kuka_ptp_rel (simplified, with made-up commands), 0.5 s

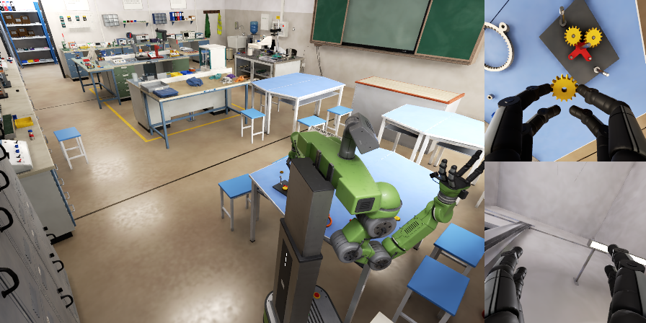R joints 5 -33 83 94 -4 46 -9, 325 -238 763, -9 -8 99, -99 -8 -9, 126, tips 18 -74 147, 18 74 147, -18 74 147, -18 -74 147. L joints 84 28 42 39 127 139 29, 136 747 147, 1 1 -100, -97 23 -1, 38, tips 18 25 146, 18 -29 146, -18 -15 144, -18 15 144. Torso joints 678. Base. Camera -582 -866 1233, 17 84 -51, 98 -19 0

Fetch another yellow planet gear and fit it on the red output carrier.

R: PTP_REL {A1 -0.09, A2 0.03, A3 0.01, A4 -0.02, A5 -0.04, A6 -0.01, A7 -0.06}
L: PTP_REL {A1 7.47, A2 -7.42, A3 0.59, A4 9.51, A5 -4.30, A6 5.66, A7 21.32}
L: GRIP(23.0)
